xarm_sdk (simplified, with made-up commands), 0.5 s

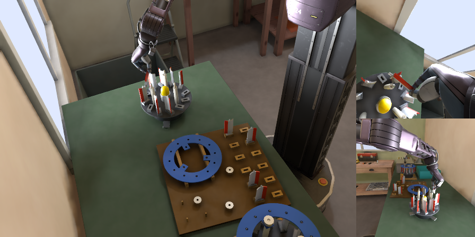R 513 -368 1065, -24 14 -96, 62 -74 -26, 0, tips 13 34 104, 14 45 105, 5 38 53, -8 35 48, -18 34 44. Base. Camera 1045 482 1853, -41 -54 -73, -73 67 -9
arm.set_servo_cartesian([513.4, -367.7, 1064.6, -164.7, 5.2, 41.1])
arm.set_gripper_position(0)
arm.move_thumb(12.8, 34.0, 103.9)
arm.move_index(13.8, 44.8, 105.2)
arm.move_middle(5.4, 37.8, 52.8)
arm.move_ring(-8.2, 34.9, 47.8)
arm.move_little(-18.0, 33.6, 43.5)
base.move(0.0, 0.0, 0.0)

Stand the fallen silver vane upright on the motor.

arm.set_servo_cartesian([501.3, -360.1, 1087.9, -172.0, 4.0, 56.3])
arm.move_thumb(13.9, 43.0, 100.8)
arm.move_index(15.0, 36.0, 101.7)
arm.move_middle(5.4, 37.3, 53.3)
arm.move_ring(-8.3, 34.5, 48.3)
arm.move_little(-17.7, 33.6, 43.5)
